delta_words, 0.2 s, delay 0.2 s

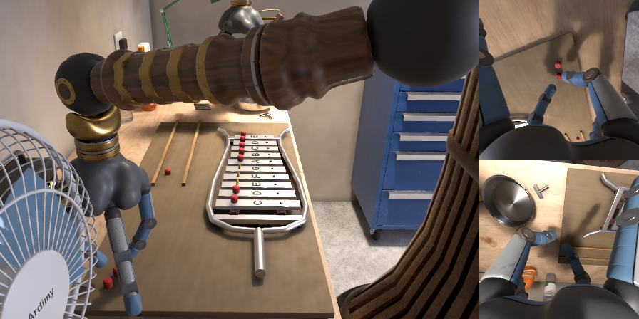R 6 321 1265, 0 100 0, -66 0 -75, 23, tips 0 -21 179, 143 0 160, 0 21 179, -145 0 158. L -202 444 553, 0 100 0, -90 0 -43, 23, tips 0 21 179, 146 0 157, 1 -22 179, -146 0 158. Base. Camera 499, 0 44 90, 100 0 0

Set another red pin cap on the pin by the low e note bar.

R right 0 open 1t500500500i504500496m500500500r500500500 L down 23 tipaway 0t500500500i500500501m500500500r500500500 B500500500
